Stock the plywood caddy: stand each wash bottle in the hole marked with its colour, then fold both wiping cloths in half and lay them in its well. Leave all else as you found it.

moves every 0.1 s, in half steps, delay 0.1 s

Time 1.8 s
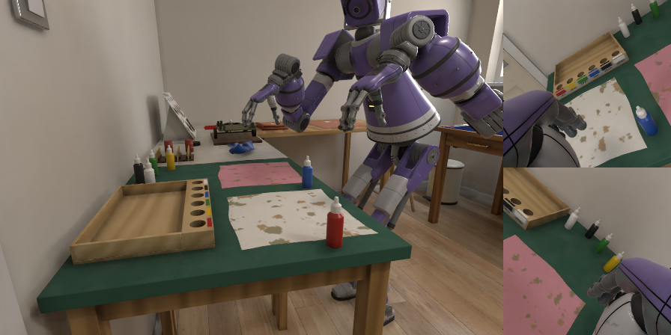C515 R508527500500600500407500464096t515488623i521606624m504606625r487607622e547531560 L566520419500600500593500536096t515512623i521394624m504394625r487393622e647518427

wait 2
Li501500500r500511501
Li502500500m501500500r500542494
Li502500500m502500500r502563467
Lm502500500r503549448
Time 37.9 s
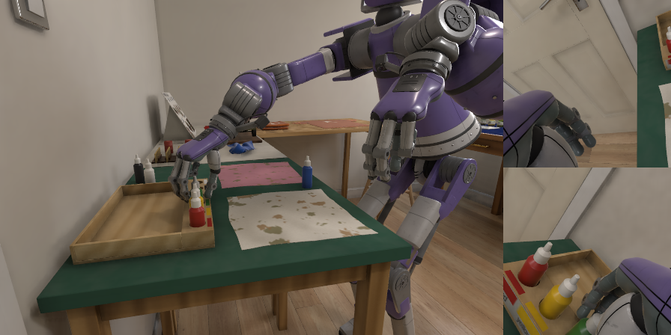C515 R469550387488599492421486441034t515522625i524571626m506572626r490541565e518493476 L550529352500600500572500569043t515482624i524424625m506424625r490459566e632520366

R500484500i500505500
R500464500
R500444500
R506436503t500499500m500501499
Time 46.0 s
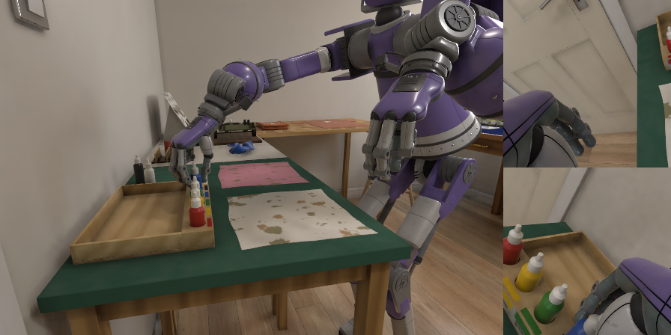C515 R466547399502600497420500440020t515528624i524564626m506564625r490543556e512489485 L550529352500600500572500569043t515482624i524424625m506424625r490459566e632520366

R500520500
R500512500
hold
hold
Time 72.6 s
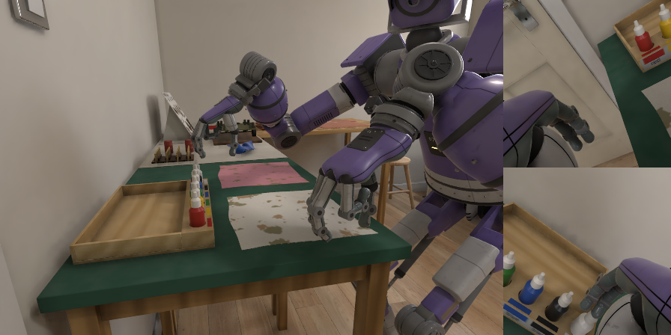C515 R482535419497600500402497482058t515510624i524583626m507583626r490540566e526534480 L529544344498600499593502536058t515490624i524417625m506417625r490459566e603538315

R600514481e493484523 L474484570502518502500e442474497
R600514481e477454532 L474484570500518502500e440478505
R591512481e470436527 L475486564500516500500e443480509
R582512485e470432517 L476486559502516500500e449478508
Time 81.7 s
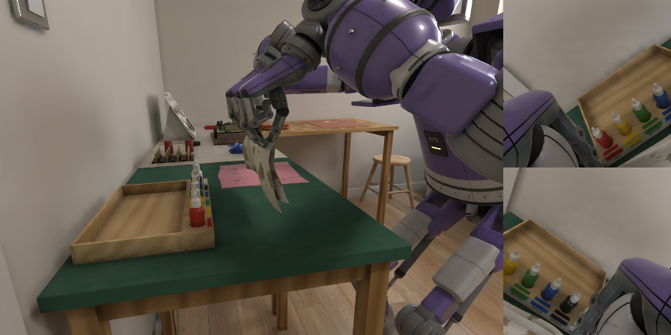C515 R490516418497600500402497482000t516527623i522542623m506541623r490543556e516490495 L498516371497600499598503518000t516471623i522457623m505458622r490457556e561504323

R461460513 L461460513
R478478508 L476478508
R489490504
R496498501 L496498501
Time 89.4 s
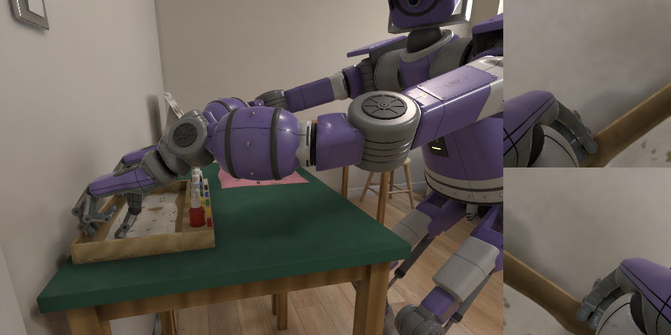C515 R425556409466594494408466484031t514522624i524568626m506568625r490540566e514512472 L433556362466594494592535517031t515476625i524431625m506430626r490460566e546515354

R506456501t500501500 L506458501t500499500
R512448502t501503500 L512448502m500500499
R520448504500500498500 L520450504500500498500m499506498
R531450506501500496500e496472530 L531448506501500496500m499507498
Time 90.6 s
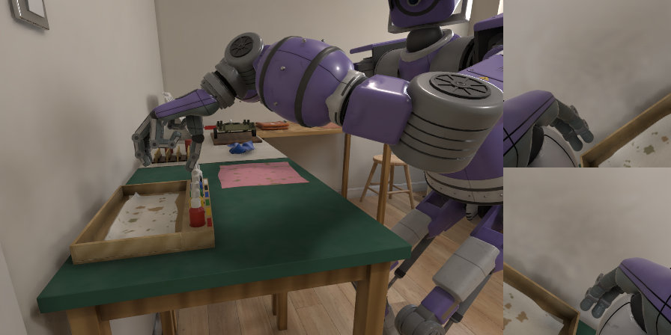C515 R457528423477597496404477483058t515510625i524583626m506583625r490540566e518499500 L465528375477597496596523517058t515489625i524417625m506417626r490460566e554510334

R557512586502502490500e544498586 L554512590502502490500
R554516590502502490500e551496585 L551518592502502490500
R554516590502502490500 L551516592502502492500
R555516592500502490500 L551514592502502492500
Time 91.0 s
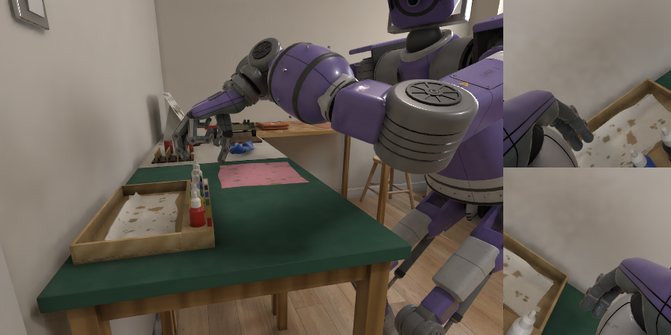C515 R469531442482598497403482484058t515510625i524583626m506583625r490540566e529498517 L477531394483598498597518516058t515489625i524417625m506417626r490460566e551512340

R555516592500502490500 L552514590500502492500e478504549
R553516592502502492500 L552516590500502490500e480504551
R554516590502502492500 L550516589502502492500e478492553
R556518590502502490500 L551516592502502492500e476480552
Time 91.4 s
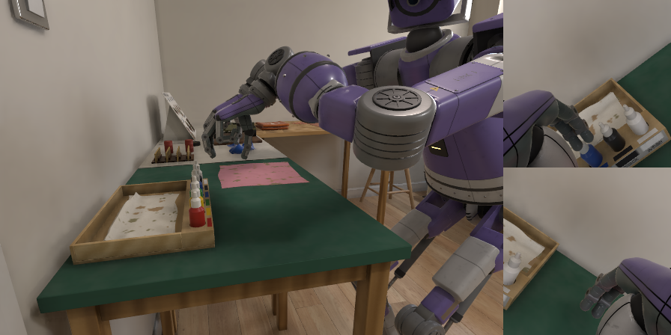C515 R481534461488599498402487486058t515510625i524583626m506583625r490540566e545495533 L488534413488599498598512515058t515489625i524417625m506417626r490460566e546513351

R554516590502502490500 L552514590502502492500e474462550
R552516588502502492500 L550514587502502492500e476456552
R553514586502502492500 L549514585502502492500e479458557
R547514581502502492500 L546514578502502492500e483460556
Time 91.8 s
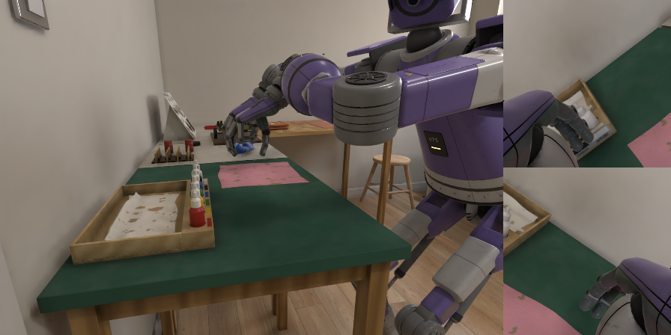C515 R492537479493600499401493487058t515510625i524583626m506583625r490540566e566489543 L498537432493600499599507514058t515489625i524417625m506417626r490460566e541505362

R540512569 L540512567501502494500e488462553
R528508546501500496500 L526508546501502494500e493470537
R517504528501500496500 L515504527e496478522
R508502514 L508502512
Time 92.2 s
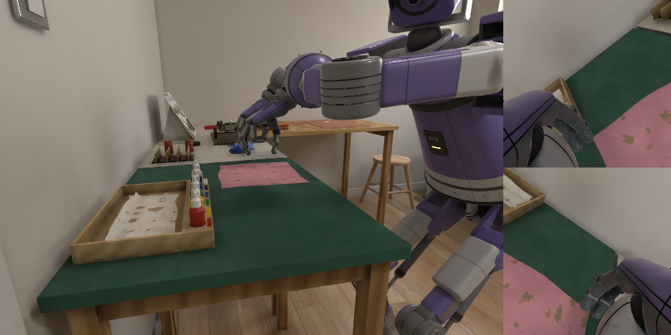C515 R499539490496600500401496487058t515510625i524583626m506583625r490540566e579485546 L505539442497600499599503513058t515489625i524417625m506417626r490460566e539498370

hold
hold
hold
R500510500 L498508502e500498502
R500522500 L498520502e500498502
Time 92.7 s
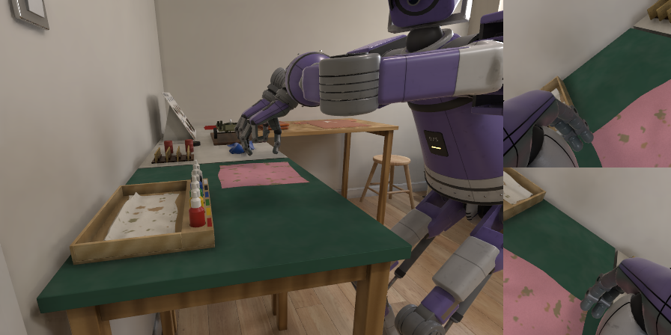C515 R499539491497600500401497487058t515510625i524583626m506583625r490540566e580485546 L505539443497600500599503512058t515489625i524417625m506417626r490460566e539498371

R500540500 L500538502e500508500
R498554502 L500554500e502522500
R500564502 L500564502e504532503
R500564502 L498564502
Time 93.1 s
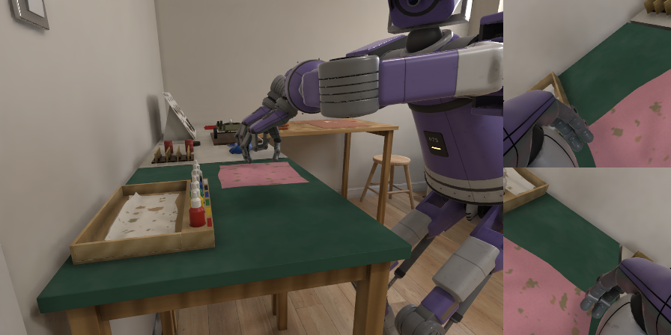C515 R499549491497600500401497487058t515510625i524583626m506583625r490540566e578486546 L505548443497600499599503512058t515489625i524417625m506417626r490460566e540502371

R500556502 L500556502e507544503
R500544502 L500546502e510550502
R500530500 L500530500e510542502
R500516500 L500518500e508528502
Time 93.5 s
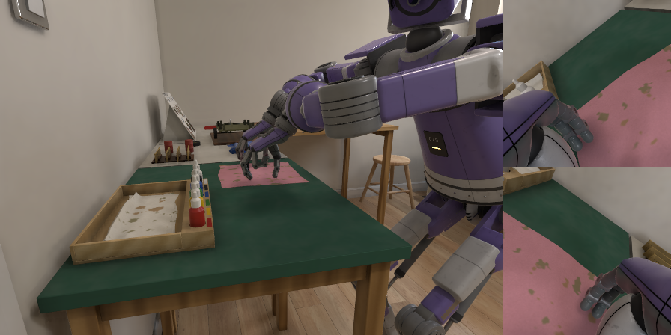C515 R499560491497600500401497487058t515510625i524583626m506583625r490540566e575487545 L505559443497600500599503512058t515489625i524417625m506417626r490460566e541511371

R500506500 Le504514501
hold
R500506502
hold
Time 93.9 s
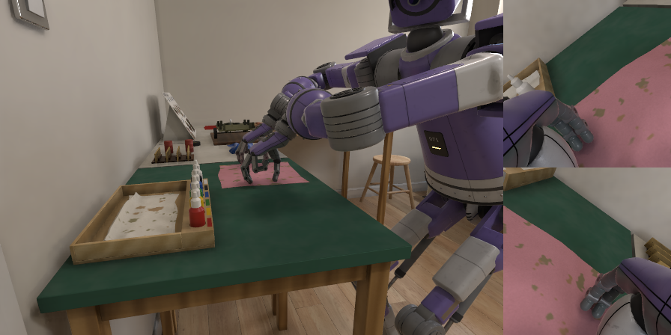C515 R499560491497600500401497487058t514510624i524583626m506583625r490540566e575488545 L505560443497600500599503512058t515489624i524417625m506417626r490460566e542512371

Rt501501500
L500504500
Rt501504500i500498500m500497500 Lt500496500i500503500m500503500
R498504502t501506500i500495500m500495500 L498506500t500494500i500505500m500505500
R496504501m500495500 L496506499i500505500m500505500
R492504500i500495500m500495500 L492506498i500505500m500505500
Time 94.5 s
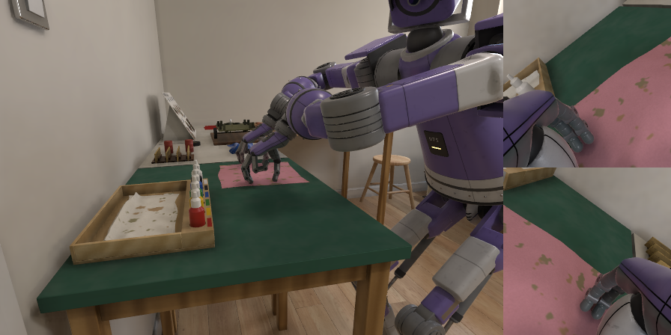C515 R499560491497600500401497488054t515510624i524580626m506580625r490540566e574488545 L505560444498600500599502512054t515489624i524420625m506421626r490460566e542512371

R490504498t500501500i500495500m500495500 L490506498t500499500i500505500m500506500
R488506498t500501500i500494500m500495500 L488506498t501499500i500505500m500505500
R488504500i500494500m500495500 L488506498t501499500i500504500m500506500
R490504500t501503500i500494500m500495500 L488504498t501499500i500504500m500506500
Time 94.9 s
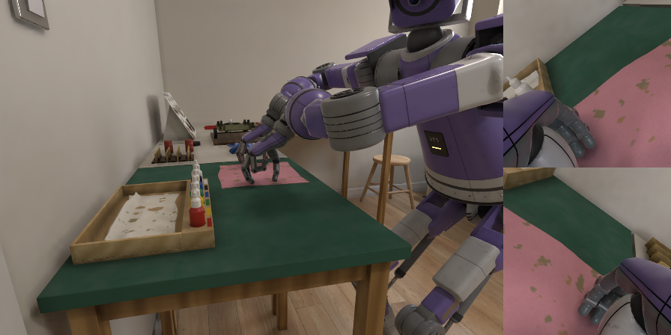C515 R498560491497600500401497487053t514505624i524573626m506573625r490540566e573488545 L504560443498600500599502512052t514494624i524426625m506427626r490460566e542512371

R490504500t501503501i500494500m500495500 L488504498i500504500m500505500
R488504500i500494500m500495500 L490504498t500498500i500504500m500506500
R490504500t501504501i500493500m500495500 L490504498i500504500m500505500
R490504500t501502500i500493500m500495500 L490504498i500504500m500505500
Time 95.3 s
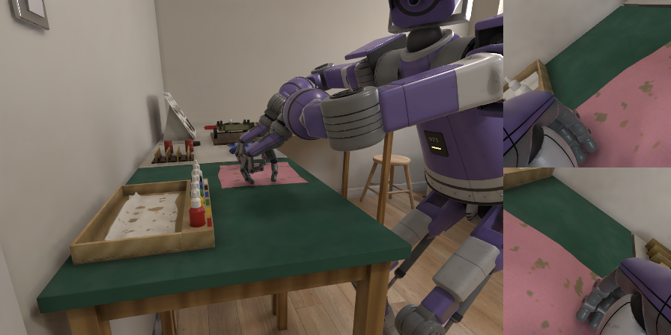C515 R496560491497600500401497488051t514501624i524566626m506567625r490540566e572489545 L502560443498600500599502512049t515496624i524431625m506434626r490460566e542512371

R490504500i500493499m500495500 L490504498i500504500m500505500
R490506500t500502500i500493499m500495500 L490504498i500504500m500505500
R492506500i500493500m500495500 L490504498i500504500m500505500
R490504500m500495500 L490506498i500504500m500505500
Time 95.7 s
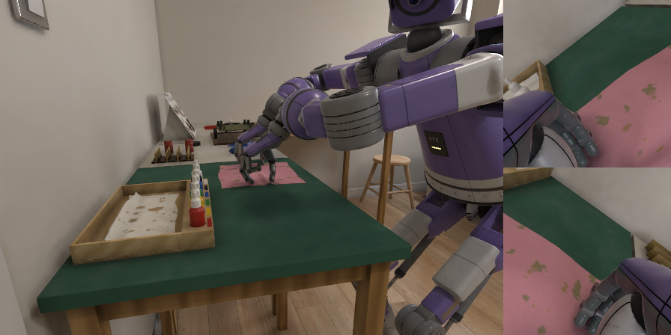C515 R494560491497600500401497487046t515499624i524558626m506561625r490540566e571489544 L500560443497600500599503512044t514497624i524436625m506441625r490460566e542512372

R490506498i499494500m500495500 L490506498i500504500m500505500
R492506498t500502500i500494499m500495500 L491506496i500504500m500505500
R492506500i500494499m500495500 L490506498i500505500m500505500
R490506500i500495499m500495500 L490506498i500505500m500505500
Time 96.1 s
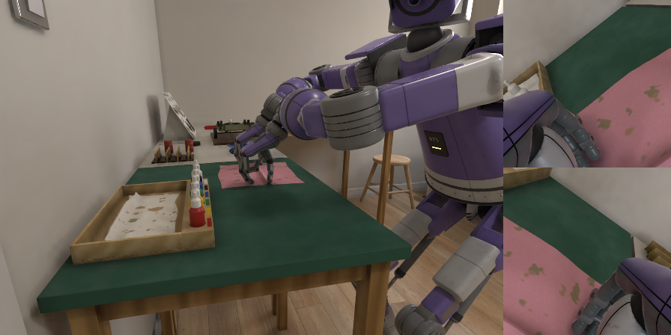C515 R493560491497600500401497488039t515499624i524552626m506555626r490540566e570490544 L499560443497600500599503512040t514498624i524441625m506446625r490460566e542512372

R490506500m500495500 L490506498i500505500m500505500
R492506500m500495500 L492506498i500505500m500504500
R494506499t500506501i499499500m500499500 L492506498i500505500
R496506499t500511501i499497499m500498499r500500499 Li500505499
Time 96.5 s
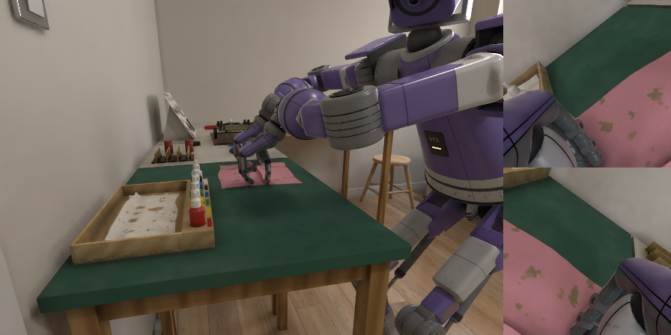C515 R491560490497600500401497487034t515499624i524547625m506548625r490540566e568490544 L497560443497600500599503512032t514497624i524448625m506453625r490460566e542512372

Rt500516501i498495498m499497498r500500497 Lt500495500
Rt501517501m499497498 Lt501489500i499501499m500502499r500500499
Rr500500497 Lt501485500i499502499m499504498r500500497
Rt501515500m500499499r500500497 Lt501481500i499505499m499505498
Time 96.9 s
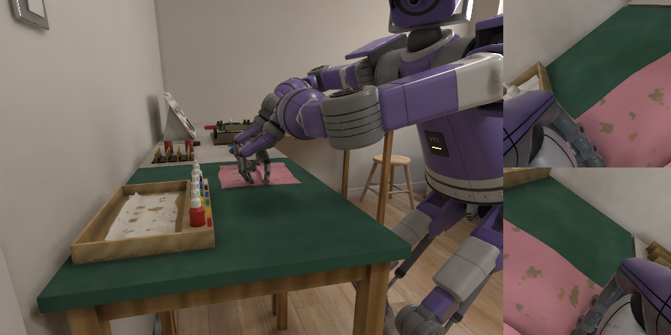C515 R491560490498600500401498488028t514501624i522542623m505546623r490540563e568490544 L497560443498600500599502512027t515496624i523452624m506455624r490460566e542512372

Rt501502500i502504502m501504502r500500503 Lt501481499r500500497
Rt501507500i501503501m501501501 Lt501482498i499505498r500500497
Rt500506500i502504502m501501502r500500504 Lt501489500i501497502m501496502r500500503
Rt500510500i501502501m500501500 Lt501487499i501498501m500498501r500500503
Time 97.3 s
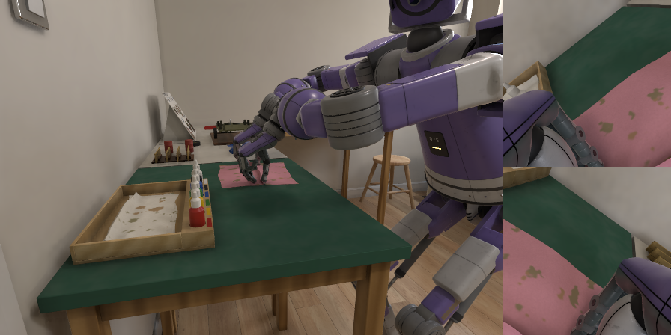C515 R491560490498600500401498487029t515501624i522543623m506547624r490540565e568490544 L497560443498600500599502512011t515484624i522458622m505459623r490460562e542512372

R498502500500500500500t501515500i500501500m499499499r500500499 L498502500500500500500t501484499i500501500m500500499r500499499
Rt501522499i499497499m499495498r500500497 Lt501482497i498504498m500503498r500500497
Rt501520499m499494498 Lt501487498m500502499r500500497
Rr500500497 Lt501490498i499502499r500500497
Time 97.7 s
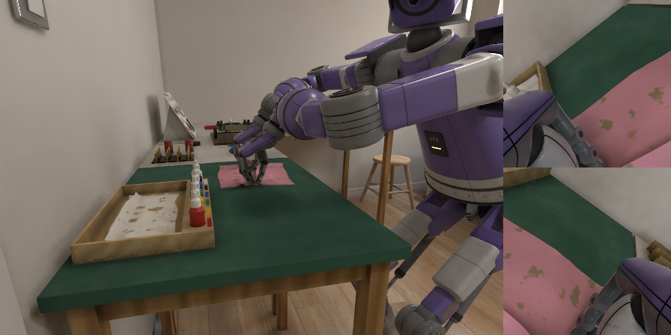C515 R491560490499600500401499487017t515511624i522543623m506544623r490540564e568490544 L497561443498600500599502512001t515473623i522457623m506457623r490460562e542512372

Rt501513499r500500497
Rt500506500i502505502m501505503r500500504 Lr500499497
Rt500509499i501503501m501503502r500500504 Lr500499497
Rt500513498i499500500m500499500r500501500
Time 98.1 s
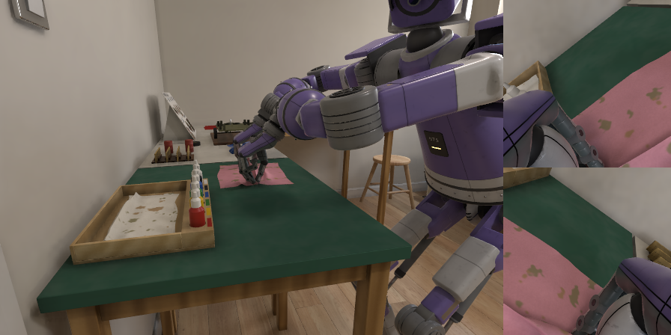C515 R491560490498600500401498487008t515521624i523544623m506544624r490540564e568490544 L497561443498600500599502512000t516471623i522456623m506457624r490459558e542512372

Rt501516498i499497499m500496498r500500497 Lr500499498
Rt501513498r500500497
Rt501510498r500500497 Lr500499499
hold
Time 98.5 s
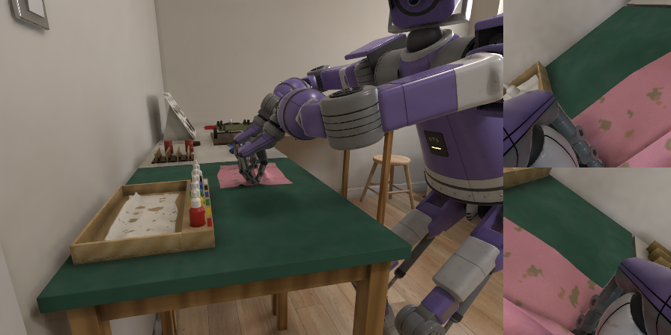C515 R491560490498600500401498487000t515529624i523543623m506543623r490540562e568490544 L497561443498600500599502512000t516470623i522456623m506457624r490458556e542512372

Rr500500497
R498500502r500501497 L500500500
R498498502t501510498 L500498500
R498496500r500501498 L498496500
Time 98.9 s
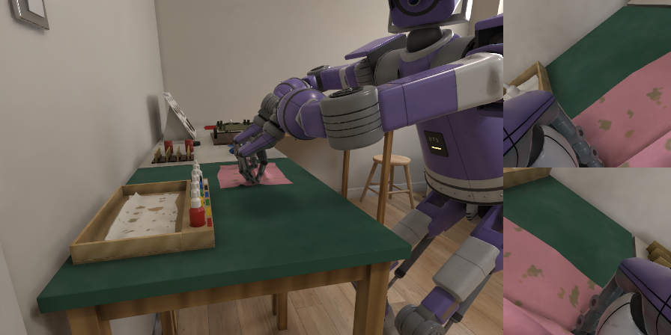C515 R491560490498600500401498487000t516529624i523543623m506543623r490541558e568490544 L497560443498600500599502512000t516470623i522456623m506457624r490457556e542512372

R500492500r500501499 L500492500
R502484500 L500484500
R502474500r499501499 L500474500
R500466500 L500464500
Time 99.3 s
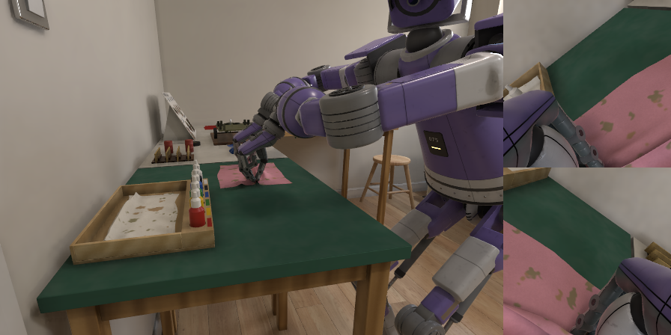C515 R491558490498600500401498487000t516530624i523544624m506543624r490542557e569489544 L497558443498600500599502512000t516470623i522456623m506458623r490457556e541510372

R500464500 L500462500
R500472500 L500470502
R500482500 L500482500
hold
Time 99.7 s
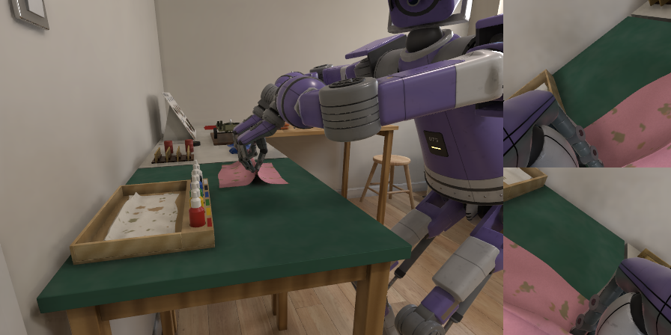C515 R491551490498600500401498487000t516530624i523544624m506543624r489543556e570489544 L497551443498600500599502512000t516470623i522456623m506458623r490457556e541508372

L500498500
hold
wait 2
R500492500 L500492500
R500482500 L500482500e496482499
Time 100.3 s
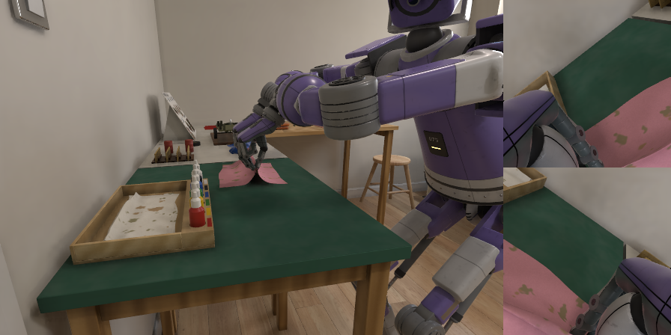C515 R491551490498600500401498487000t516530624i523544624m506543624r489543556e571488544 L497551443498600500599502512000t516470623i522456623m506458623r490457556e540507372

R500464500 L500466500e494466499
R500450498 L500452500e492446498
R499436496 L499436496e493428495
R498432489 L498430487e496416487
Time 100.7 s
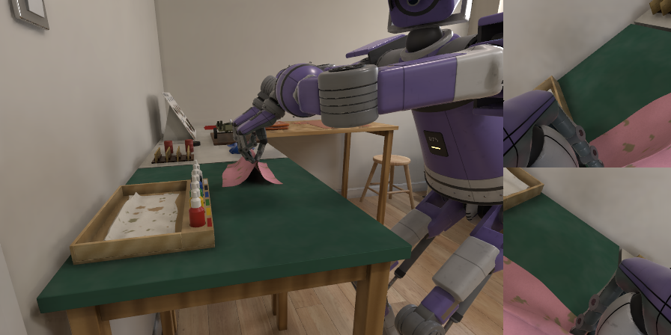C515 R491542490498600500401498487000t516530624i523544624m506543624r489543556e572487545 L497542443498600500599502512000t516470623i522456623m506458623r490457556e539497371

R497438475 L497436473e501422474
R494452458 L496452458e505448462
R492470437500498498500 L493470440500498498500
R488484424 L492484427
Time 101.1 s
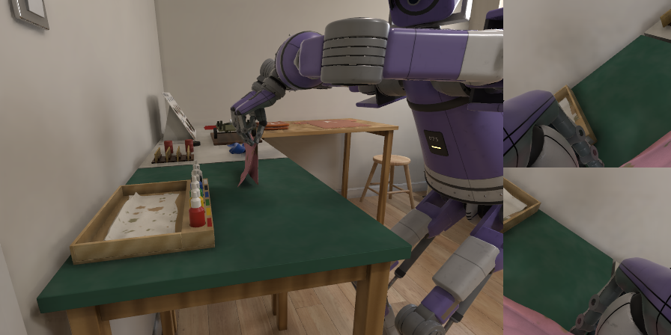C515 R490530484498600500401498487000t516530624i523544624m506543624r489543556e564488543 L496530436498600500599502512000t516470623i522456623m506458623r490457556e540485363

R488492414500498500500 L490494417500498498500
R487494408500498500500 L489494410
R488494406500498500500 L491496409500498498500
R487494408500498500500 L491494409
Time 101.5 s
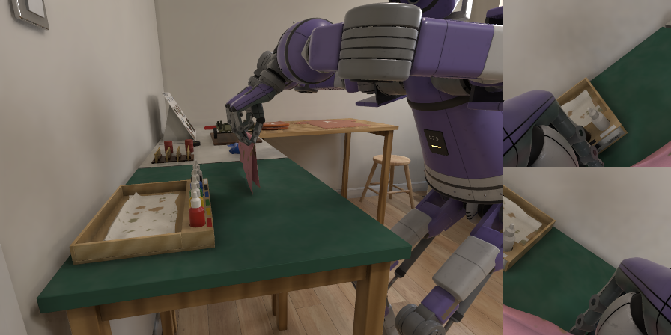C515 R488529465499600500401499486000t516530624i523544624m506543624r489543556e546493534 L494528418498600500599502514000t516470623i522456623m506458623r490457556e544486347

R488492406500498500500 L491492409498496500500
R487486408500498500500e422506428 L491486409
R488474406500498502500e427496425 L490474406
R488460406499498504500e433490418 L492458407500498502500
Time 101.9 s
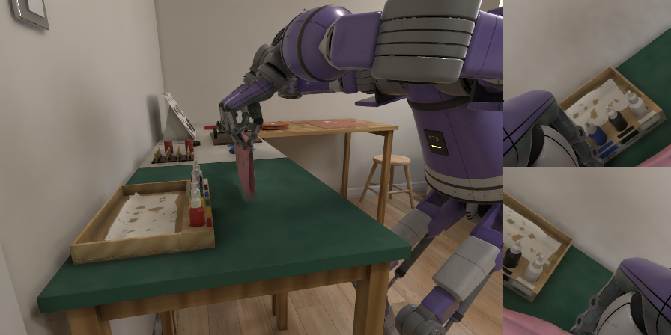C515 R485526446499600500401499484000t516530624i523544624m506543624r489543556e530495519 L492526399499600500599501516000t516470623i522456623m506458623r490457556e552487333

R489446410499498504500e442478419 L492444413499498504500
R490438417499498504500e450474421 L492438417499498504500
R492440427499498504500e461472427 L494442427499498504500
R495454442499498504500 L495454444
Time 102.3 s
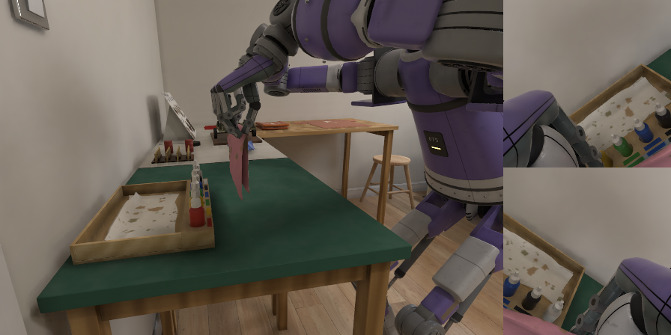C515 R483515427496600499402496483000t516530624i523544624m506543624r489543556e519490502 L491515380496600500598504517000t516469623i522456623m506458623r490457556e560482323

R495468462 L495468462
R496482477 L498482477
L500492490
R500498498
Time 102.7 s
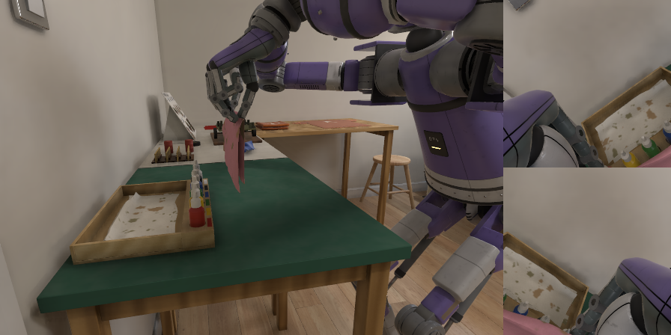C515 R482509420495600499402495482000t516530624i523544624m506543624r489543556e517487496 L490509373495600499598505517000t516469623i522456623m506458623r490457556e563481320

hold
hold
hold
hold
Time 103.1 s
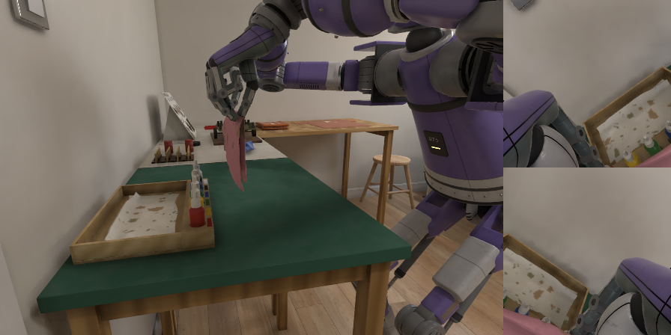C515 R482509420495600499402495482000t516530624i523544624m506543624r489543556e517487496 L490509373495600499598505517000t516469623i522456623m506458623r490457556e563481320

hold
hold
hold
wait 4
R494500499500500502500 L494500499500498502500
